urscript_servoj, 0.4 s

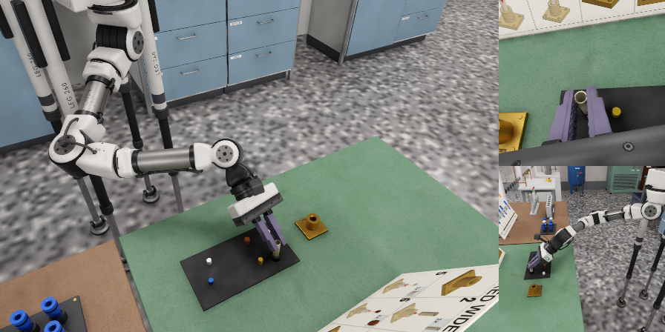R joints 59 68 -86 105 -152 66 56, 899 -61 856, 78 -8 -62, -10 -100 0, 13. Torso joints 605. Camera 1162 -434 1496, -51 54 -68, 71 70 3
servoj([1.0253, 1.1839, -1.5088, 1.8301, -2.6488, 1.1468, 0.9706])
rq_move(225)
set_torso([0.605])

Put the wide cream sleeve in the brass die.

servoj([1.0013, 1.2451, -1.4642, 1.8950, -2.5351, 1.1576, 0.9071])
rq_move(255)
